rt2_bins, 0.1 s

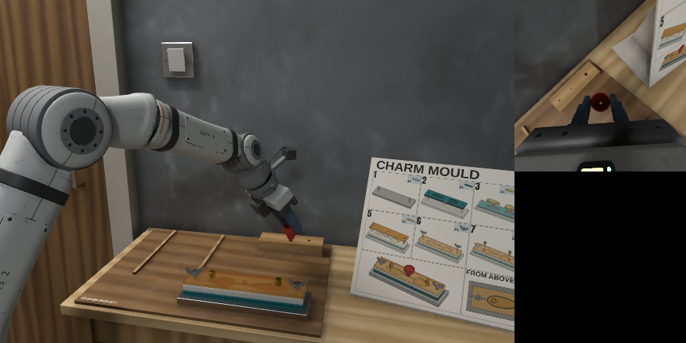R 763 13 120, 56 -15 -82, -26 -97 0, 35. Base. Camera 50 -509 498, 72 63 -28, 66 -75 0

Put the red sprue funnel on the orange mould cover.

0 110 125 128 129 128 125 195 128 128 128
